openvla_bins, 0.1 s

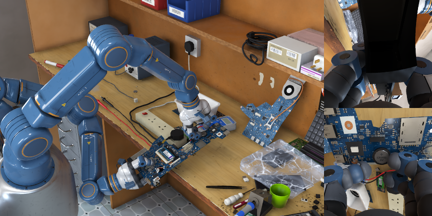R 135 69 1583, 33 72 61, -84 52 -15, 17, tips 0 -20 108, 15 21 111, -15 18 109. L -37 199 1552, 92 -40 0, -31 -71 -62, 7, tips 0 19 115, 15 -11 120, -15 -9 119. Camera 1800, -2 -86 -50

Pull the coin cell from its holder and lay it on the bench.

128 128 128 128 127 129 10 128 128 128 128 128 128 128 128 128 125 130 127 128 128 128 0 128 128 128 128 128 128 128 128 128
